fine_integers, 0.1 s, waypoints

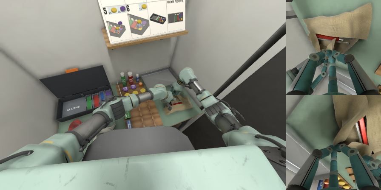R 571 -314 858, 14 4 -99, -67 74 -7, 0, tips 0 -4 148, 10 7 148, -5 5 148. L 497 -261 864, 24 -52 -82, -49 66 -56, 0, tips 0 2 147, 8 -7 148, -6 -7 148. Base. Head -5 55. Camera 99 -9 1532, 57 -5 -82, -9 -100 0
57145,-31377,85808,-10846,27910,-220,0,0,-407,14837,984,668,14836,-472,458,14819,49700,-26123,86377,-8622,27961,-9125,0,0,245,14746,795,-712,14766,-604,-697,14767,0,0,0,-870,9586

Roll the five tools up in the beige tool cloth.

57117,-31354,85792,-10846,27913,-218,3213,0,2197,13169,-1976,-1171,12452,2359,-1394,12356,49685,-26217,86363,-8531,28001,-9099,2915,0,-2135,13152,-1957,1198,12439,2081,1185,12443,11,10,5,-1002,9560
